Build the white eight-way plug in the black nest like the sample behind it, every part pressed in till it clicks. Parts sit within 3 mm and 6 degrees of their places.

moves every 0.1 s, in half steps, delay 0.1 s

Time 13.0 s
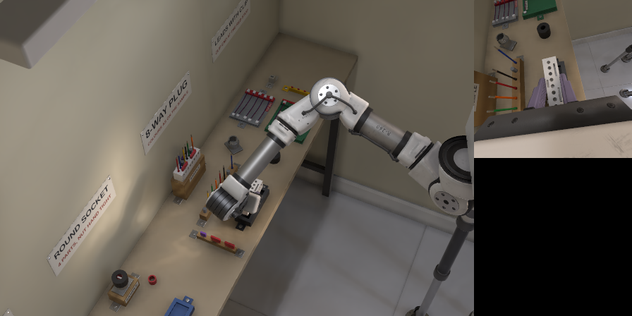C552 R499867509531572562590499456027e547786520

R500500500
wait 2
R505508496497504500500
R507516493493506503500
R506520495
R503520500
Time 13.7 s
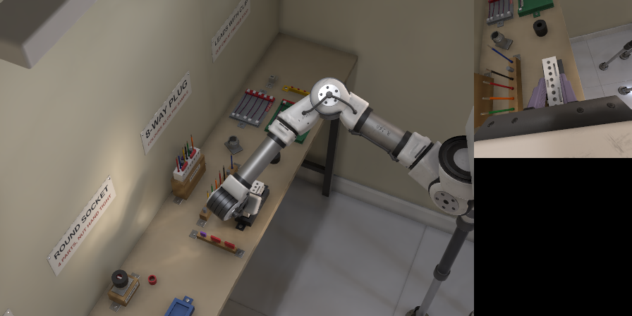C552 R500869509532574559589499454027e547787521

R500518500500502500500
R500516500
R500510500500500500500
R500508500
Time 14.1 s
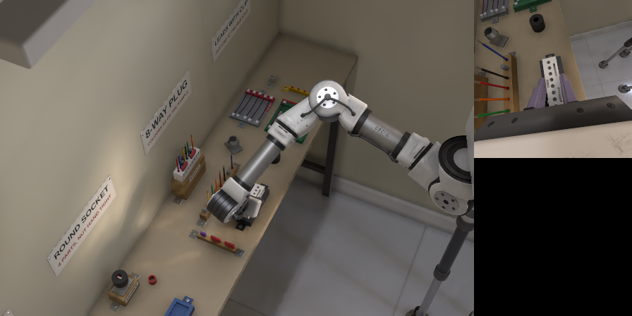C552 R500872509532574559588499453027e547789521

hold
hold
R500500500
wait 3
R500500500500500500517
hold
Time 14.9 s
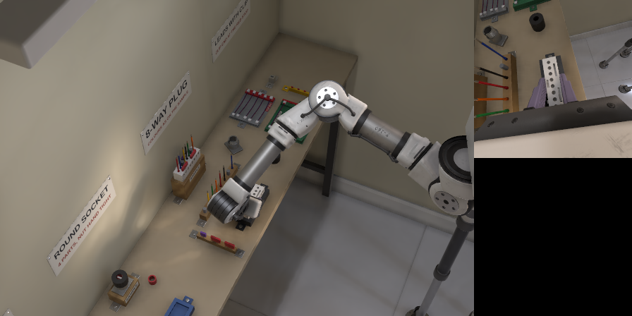C552 R500872509532574559588499453027e546789521

hold
hold
hold
hold
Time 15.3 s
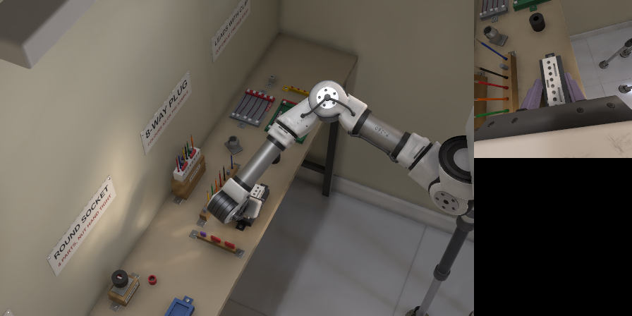C552 R500872509532574559588499453044e546789521

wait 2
R498480499
R495464497500498500500
R484464488500488500500
R475478480500478500473
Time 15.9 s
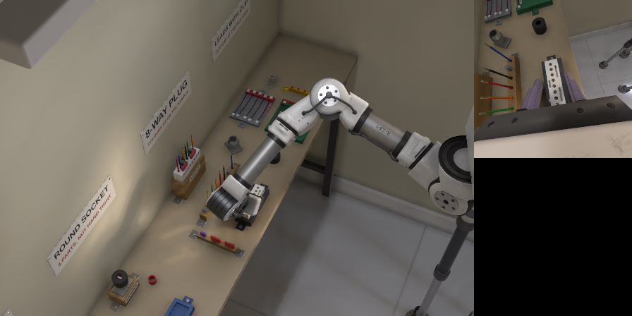C552 R498867507529574560591499458044e547786520

R470488474500468500500
R471494475500462500500
R473498476498460499500
R473500479498460499500
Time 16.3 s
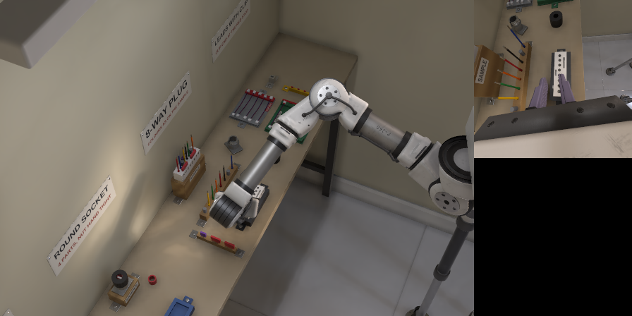C552 R493866503514575565598499480017e546784517

R473502479497460500500
R475502477499460502500
R475500477500460500500
R473500479500460500500
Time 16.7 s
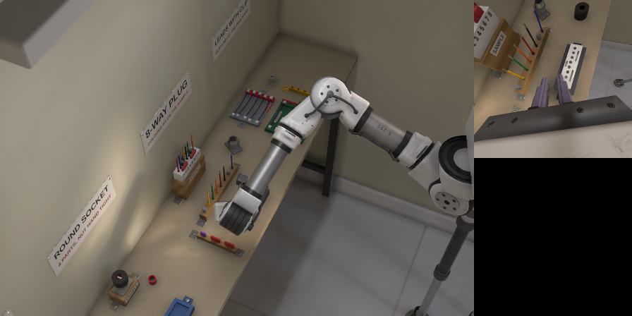C552 R487866498495575566600499508017e546781517

R473502479498460499500e507500510
R475502477497460500500e510518524
R475502477497460500500e511516525
R475502477498460499500
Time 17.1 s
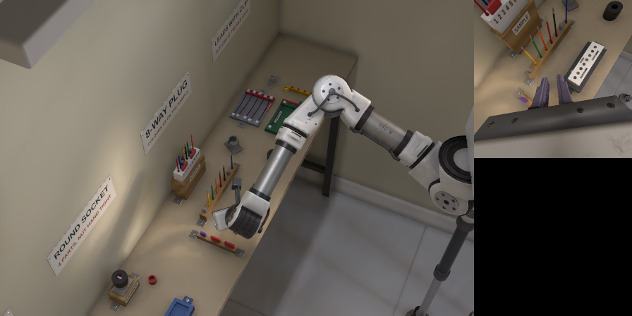C552 R481866493475576560592499539017e548783520

R475500477500460500500
R475500477499460502500
R473500479497460500500
R473502479498460499500
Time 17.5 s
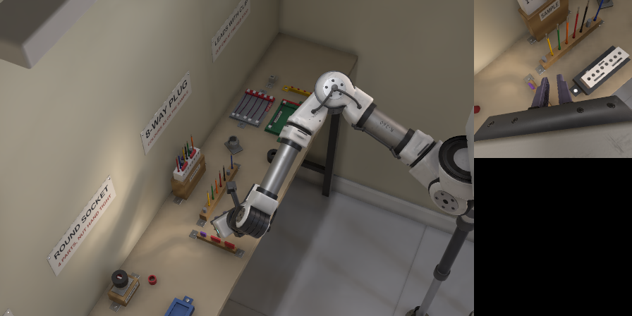C552 R477866489461576551579500561017e550782522

R475502477500460500500
R475504477500460500500
R475504480498460499500
R474506481498462499500
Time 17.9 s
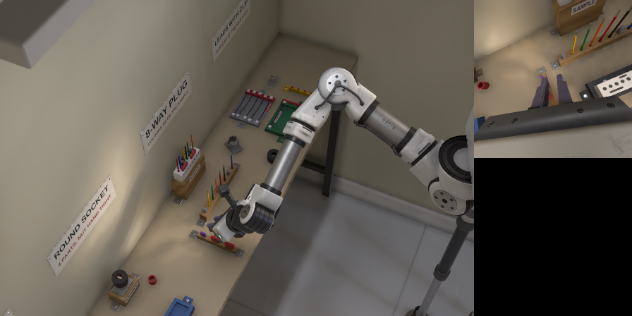C552 R471867485448577538559499581017e552781525

R473508483497470500500
R473512486497480500500
R480510493500490500500
R491506499
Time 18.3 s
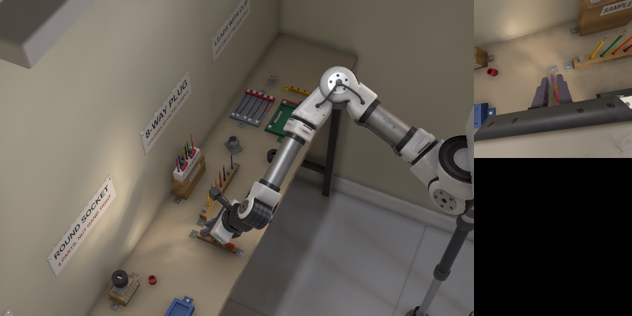C552 R466869482443577529545500589017e552783526

hold
R500502500
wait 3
R497512505497502500500
R494524508
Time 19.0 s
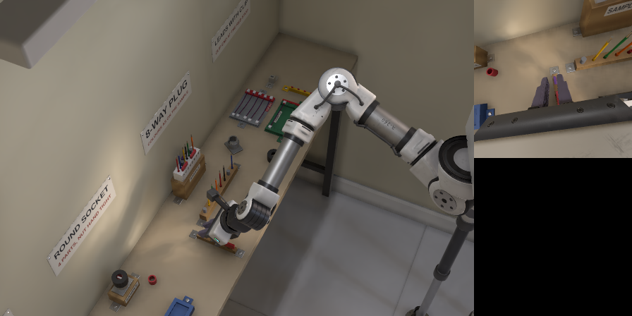C552 R466869482443577529545500589017e552784526

R491528509498502499500
R491520506
hold
R499504502
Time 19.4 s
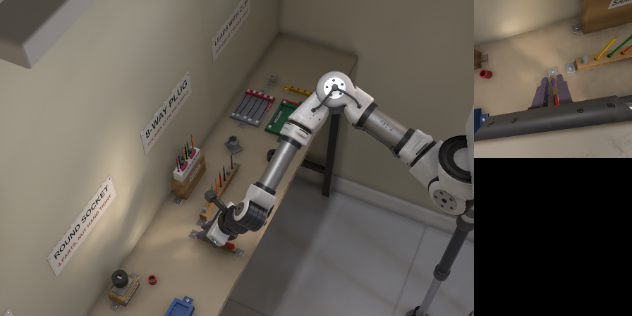C552 R464874484444578529546501589017e551787526

hold
R500500500500500500483
hold
hold
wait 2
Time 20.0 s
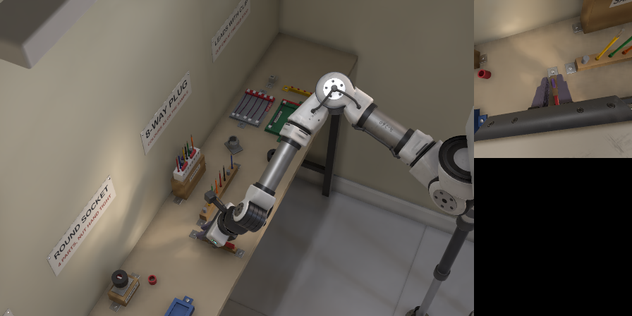C552 R464874484444578529546501589006e551787526

hold
hold
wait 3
R500478500500496500500
R500456503500488500500
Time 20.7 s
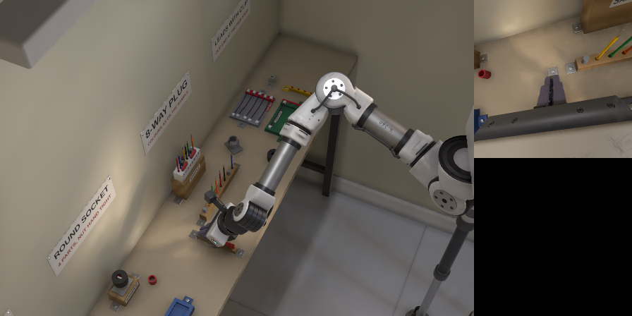C552 R464873484443578528546501589004e551787526

R504450505499476502500e538472529
R509458509499468502500e549490545
R513466509500464500500e552494547
R516470512500462500500e557500551
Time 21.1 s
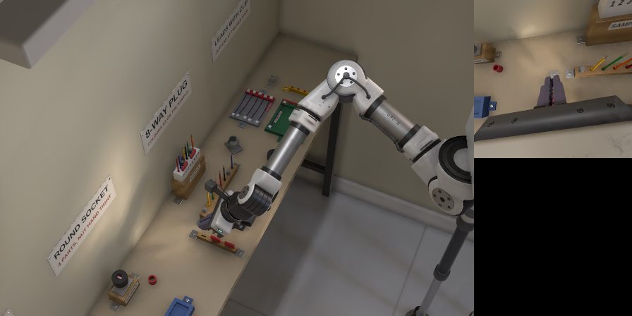C552 R466864485439577516527502596004e560783534

R521474515500460500500e562508551
R525482520500462500500
R527490521500462500500
R529494521500460500500
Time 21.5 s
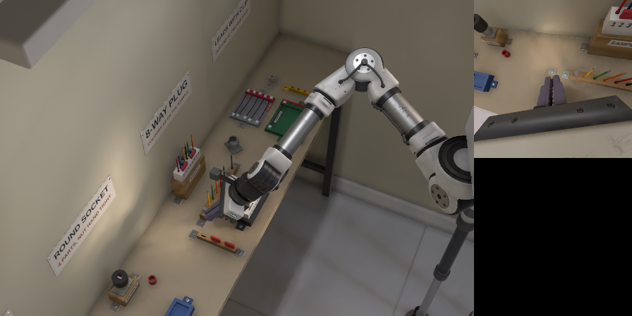C552 R470860489436577499499501600004e573782543

R531498522500460500500e557498531
R530498524500462500500e556512532
R531502522500462500500e552510527
R530502524500462500500e547504521
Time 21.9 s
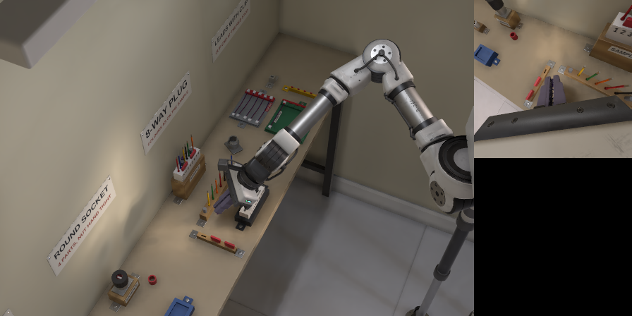C552 R477859493439577481472502596004e584783549

R530502524500462500500e544514521
R528500523500462500500e543538526
R528502523500460500500
R529502521500460500500
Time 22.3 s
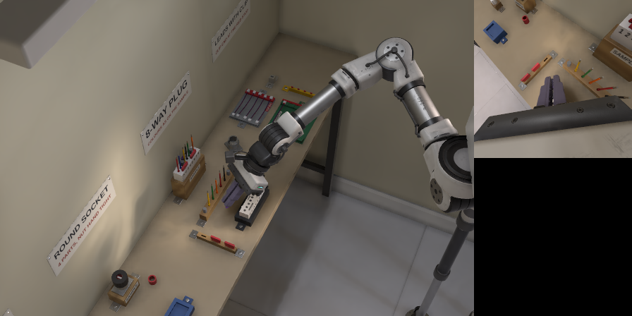C552 R483860499447577463445502583004e593789554

R531502522500460500500
R529502521502460501500
R528502523502460501500
R530502524500462500500
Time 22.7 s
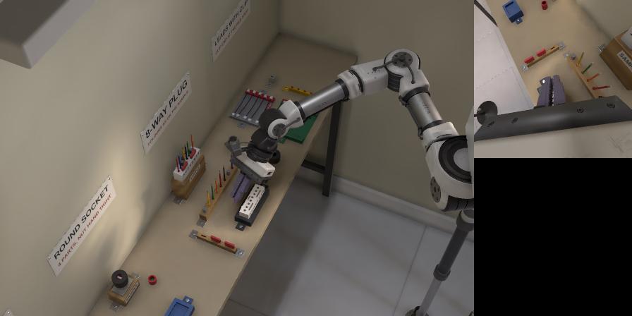C552 R489859503458576450424501565004e599803557

R531502522500462500500
R529506521500464500500
R524516517501474498500
R520522514501486498500
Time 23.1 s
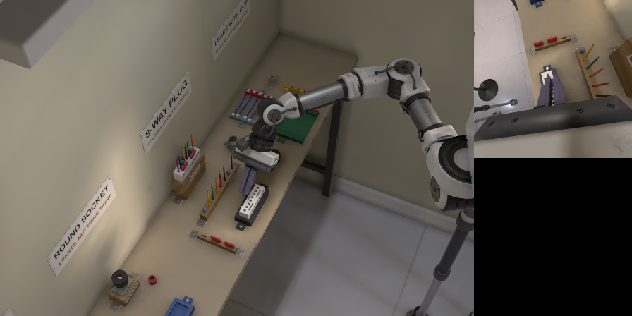C552 R494861507469576442412501548004e601810558

R511518508
R505510503
hold
hold
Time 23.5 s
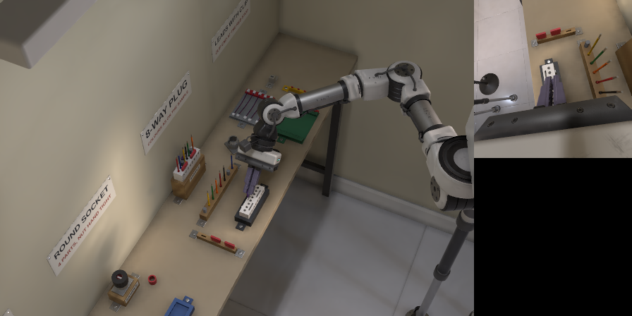C552 R496863508471576442411501546004e601811558

hold
R500502500
R498504499
R498506499
R500510500
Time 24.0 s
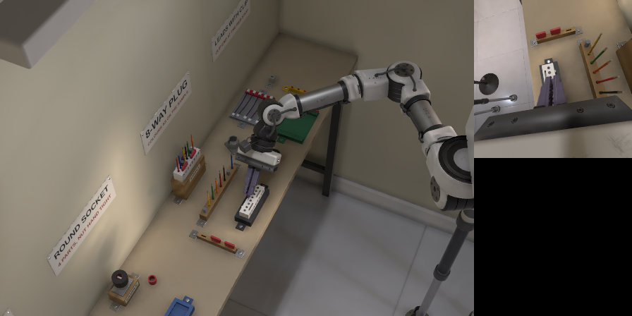C552 R496864508471576442411501546004e601812558

R500512500
R500512500
R501512498
R501512498
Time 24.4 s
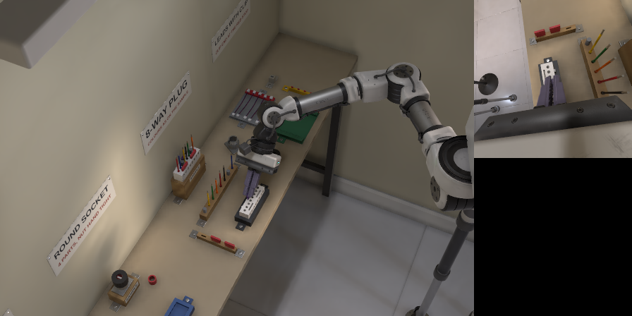C552 R496866508471576442411501546004e601813558

R500512500
R500512500
R500512500
R500514500
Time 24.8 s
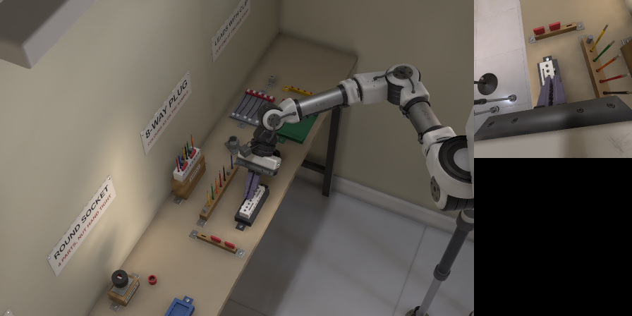C552 R496868508470576442411501546004e601814558

R500520500
R500502500500500500500
hold
hold
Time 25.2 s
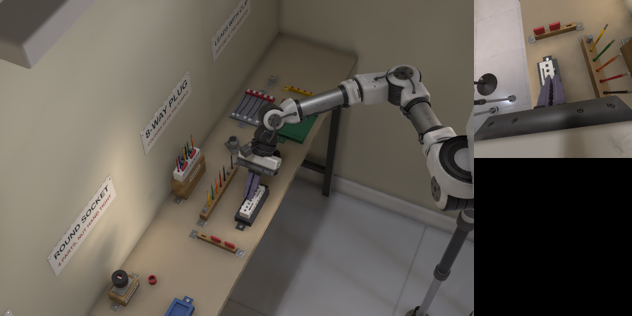C552 R496868508470576442411501546004e601814558

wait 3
R500502500500500500510
R500502500501500498509
hold
hold
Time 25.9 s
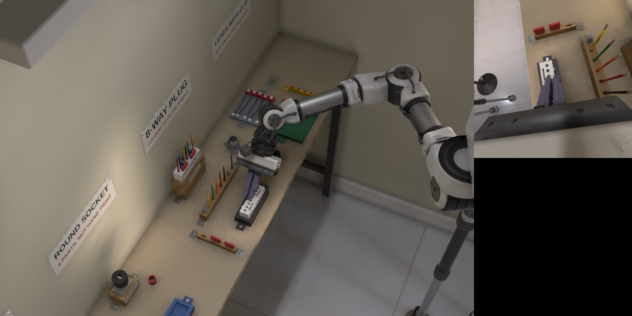C552 R496868508471576442411501546004e601814558

hold
hold
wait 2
R498484499
R498470496500502500504
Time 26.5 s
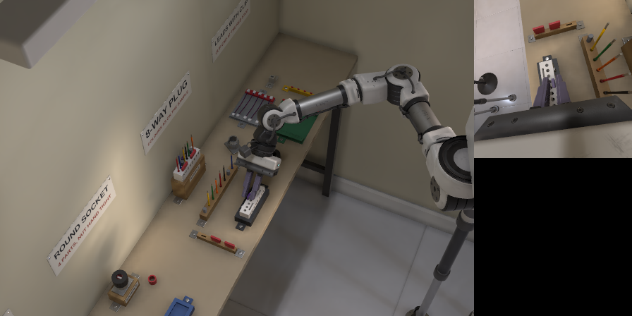C552 R496868508471576442411501546013e601814558

R492472487499510502500
R486486478499522502500
R483496473500532500500
R483498473500538500500
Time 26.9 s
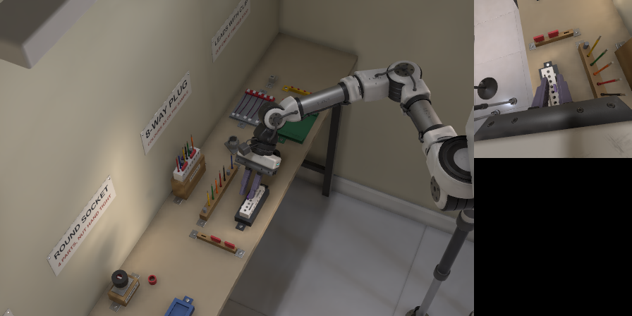C552 R494864505465576446417501555017e601809558

R483500476499540502500
R485502477499540502500
R485504477500540500500e479418488
R484504474500540500500
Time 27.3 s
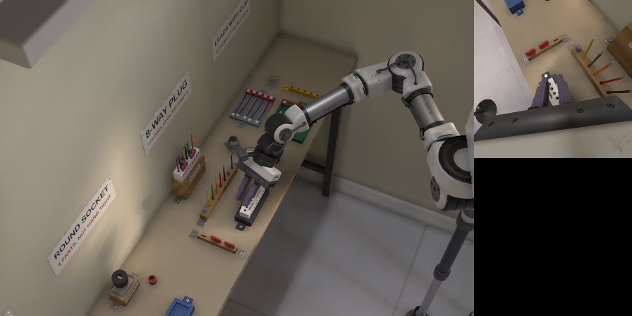C552 R490864499451576457435501576017e599796557

R486502475500540500500
R486502475498540499500e460444477
R486502475498540499500e467492488
R483502476498540499500e470528498
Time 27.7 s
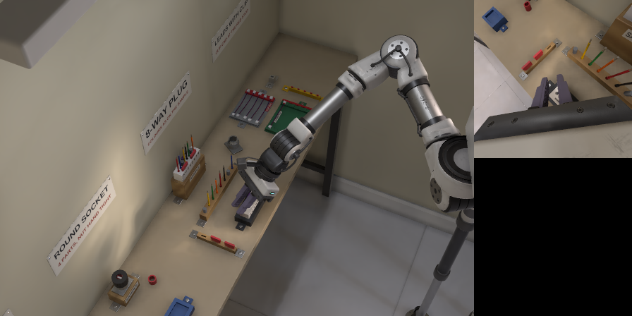C552 R487865494442577473459501591017e592785552

R480502476499540502500e467540498
R480502476499542502500e462548498
R483502476499542502500e454542489
R485502477500542500500
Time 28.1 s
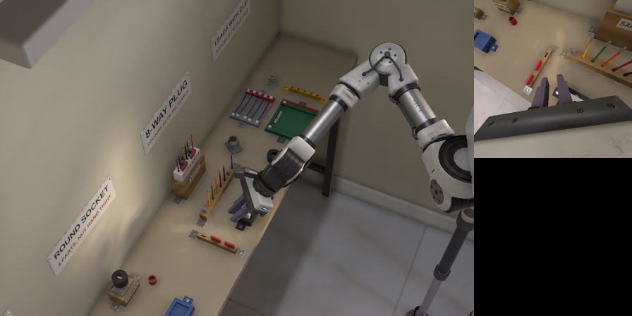C552 R484866489437577490486502599017e584793551

R483502476500540500500
R483504476500540500500
R482506477500540500500
R482506477500540500500e431512458
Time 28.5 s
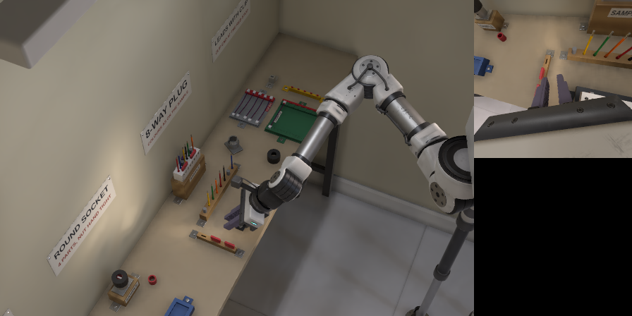C552 R481867484437577508515502599017e571799546

R483506476500540500500e434512458
R483506478500538500500e438512456
R482510480500530500500
R480514486500520500500
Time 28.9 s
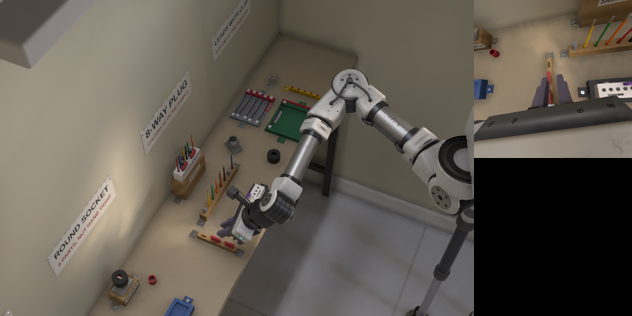C552 R477868479442577526543502590017e559801537

R486512492
R491508499
hold
hold
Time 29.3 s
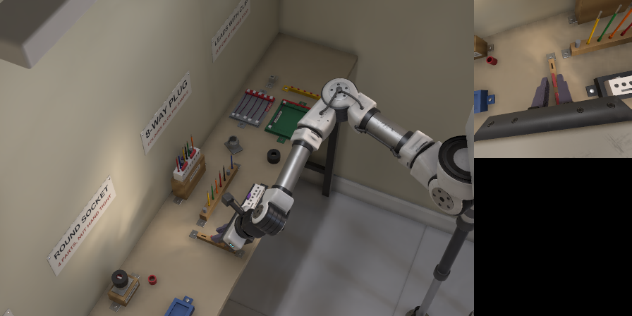C552 R474870479443577528546502589017e556803535

hold
R495510504501500498500
R489518505502500497500
R488522506
R492518504
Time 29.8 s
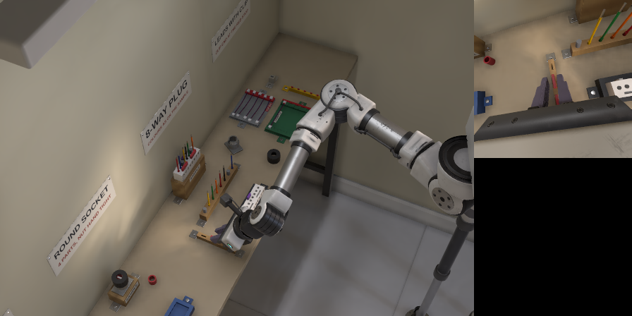C552 R473872479444577529546500589017e555804534

R496510502
hold
hold
R500500500500500500483
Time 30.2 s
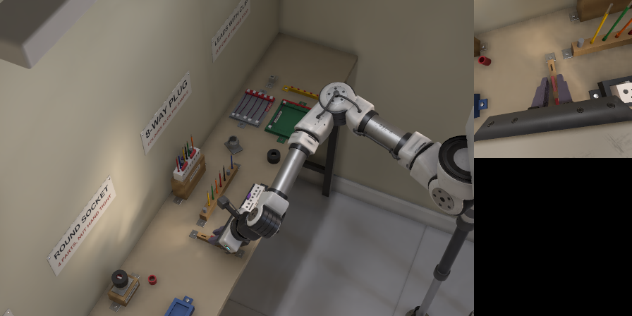C552 R472874480444578529546500589017e555805534

hold
hold
hold
hold
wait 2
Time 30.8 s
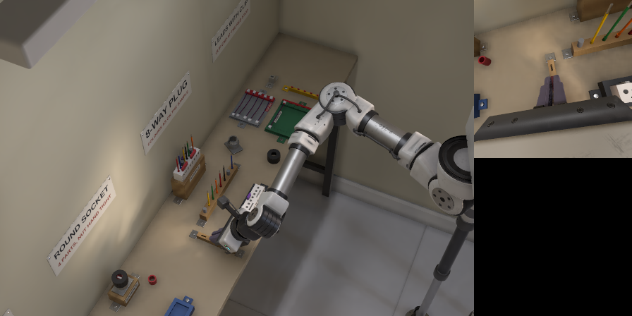C552 R472874480444578529546500589004e555805534

hold
R500478500500494500500
R500460503500488500500
R502454504500478500500
R505464506499468502500
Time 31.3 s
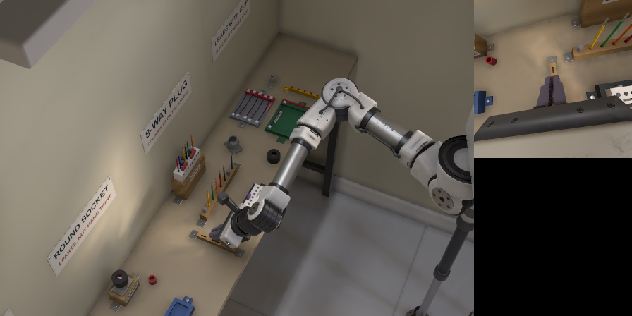C552 R473867480441577523536500593004e558801536

R509470509499462502500
R512474511500462500500
R515478513500462500500
R520482514498462499500
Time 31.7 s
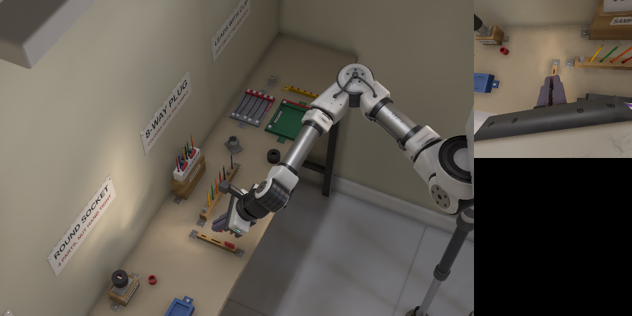C552 R475863482437577508513501599004e569797544

R522486518498462499500
R522490518500462500500
R523496519500460500500
R525498520500460500500
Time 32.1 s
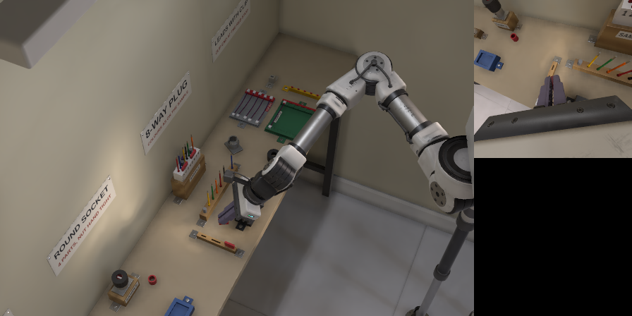C552 R479860485437577490485501599004e581793550

R525500520500462500500
R523500519500462500500
R523500519500462500500
R524500522500462500500
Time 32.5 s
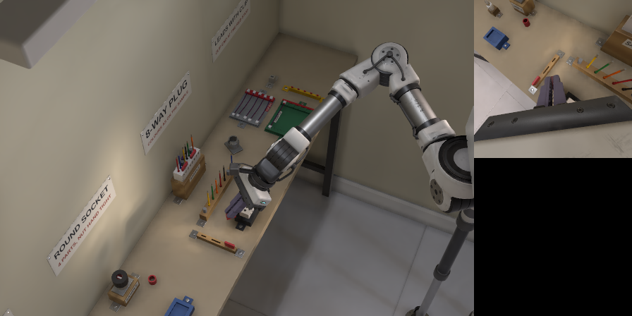C552 R485860490443577471456501590004e590789553

R524500522500462500500
R523500519500462500500
R523502519500460500500
R523502519500460500500
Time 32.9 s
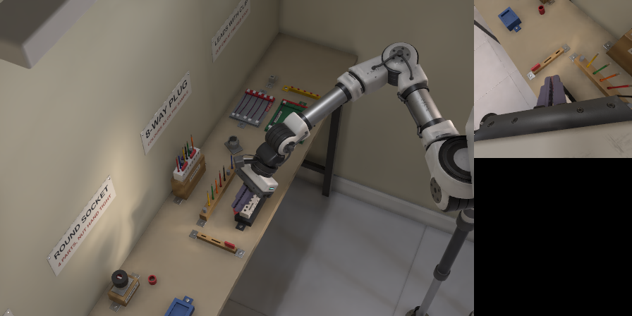C552 R489860494451577458437501577004e597796556

R524502517500460500500
R524502517500462500500
R523504519500462500500
R522506518500464500500
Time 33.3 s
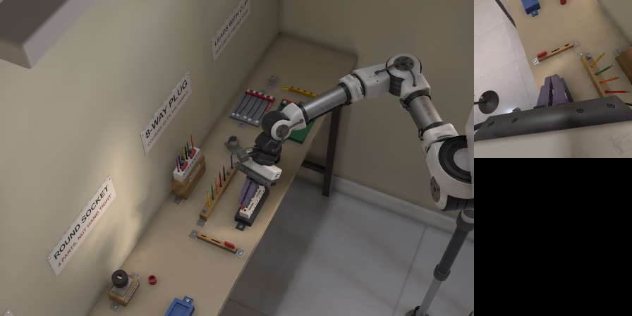C552 R494860497464576446418501557004e600807558

R520514517500474500500
R516520512500486500500
R510518507
R503512502
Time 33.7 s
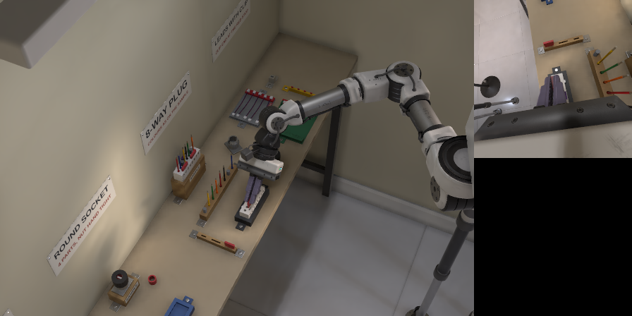C552 R497863500471576442411501546004e601812558

hold
R500502500
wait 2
R500502500502498501500
R500502500503498500500
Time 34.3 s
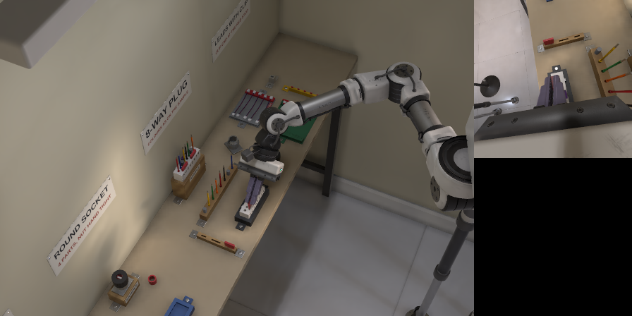C552 R497864500471576442411501546004e601812558

R500506500
R500510500
R500512500
R500512500
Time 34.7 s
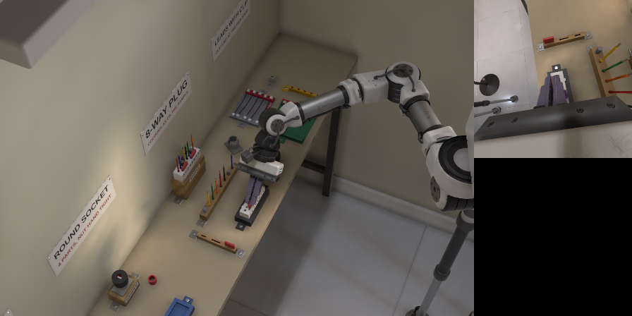C552 R497865500471577443411501546004e601813558

R500512500
R500512500
R500512500
R500512500
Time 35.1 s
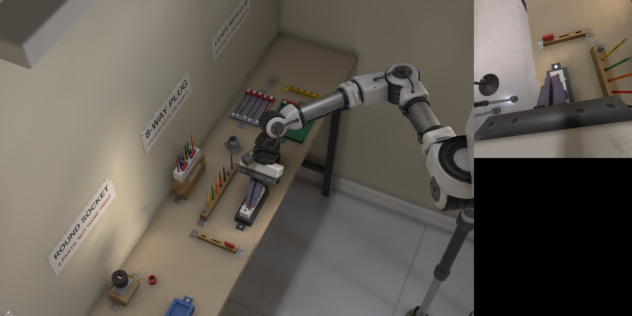C552 R497868500471577443411501546004e601814557

R500512500
R500516500
R500518500
R500502500500500500500
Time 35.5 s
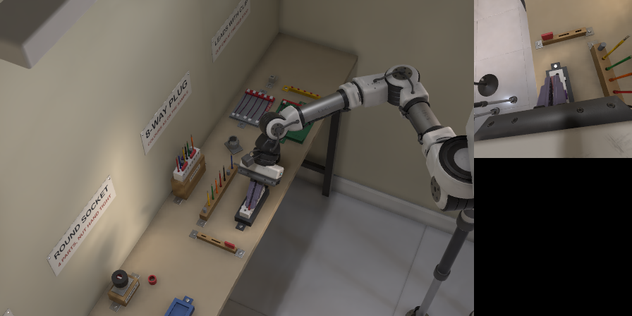C552 R497869500470576442411500546004e601815557

hold
hold
hold
hold
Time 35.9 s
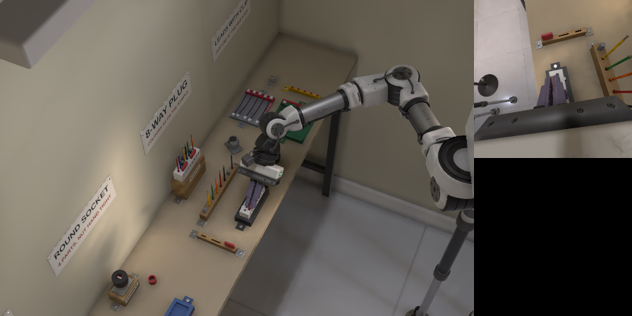C552 R497869500470576442411500546004e601815557

hold
R500502500501500498510
R501502498501498498509
hold
hold
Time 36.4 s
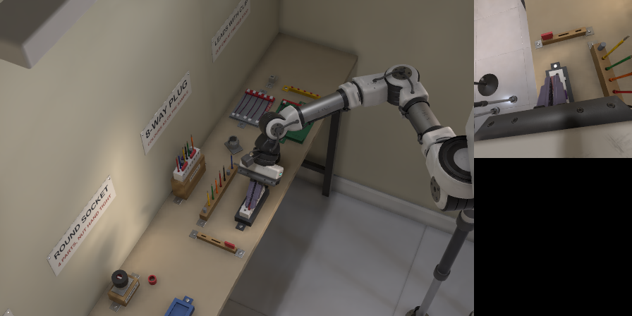C552 R497869500471577442411501545014e600814557

hold
hold
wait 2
R498484499
R498470496500504500504
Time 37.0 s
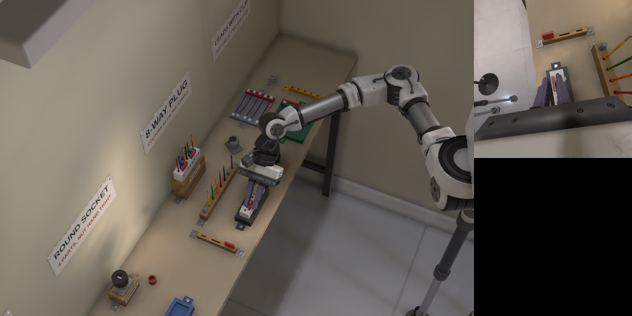C552 R497869500472577442411501545013e600814557

R494472488500512500500
R491486481499524502500
R490496476499532502500
R489500477500538500500
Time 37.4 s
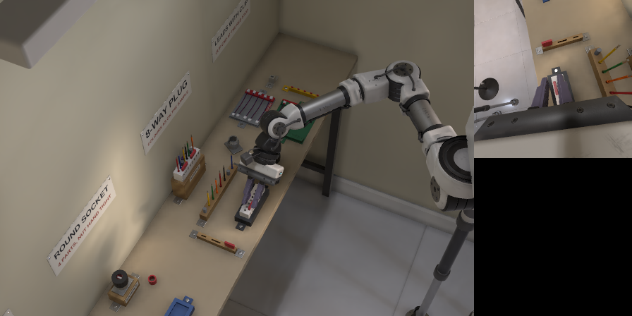C552 R496864497463576447418501558017e601809558

R489500477500540500500
R489500477500540500500
R491502479500540500500e478422487
R491504479500540500500e470418481
